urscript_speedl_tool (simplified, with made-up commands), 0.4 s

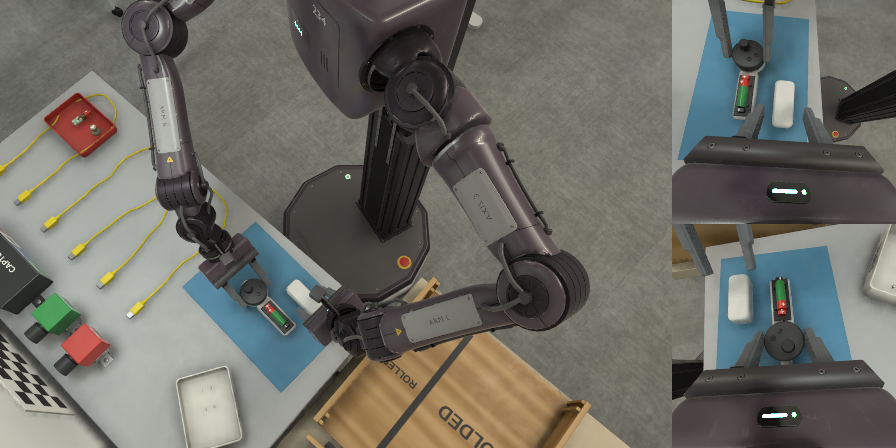R -171 1146 293, 46 75 -47, -72 0 -70, 58. L -41 1122 263, -45 77 45, 71 0 71, 56. Base. Camera 2033, 1 93 36, 100 -1 0

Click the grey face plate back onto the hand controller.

right: speedl(in_tool([0.011, 0.004, -0.017, 0.00, 0.00, 0.00]), a=5)
right: rq_move(146)
left: speedl(in_tool([-0.002, -0.003, 0.000, 0.00, 0.00, 0.00]), a=5)
left: rq_move(125)
set_base([0.000, 0.000, 0.002])
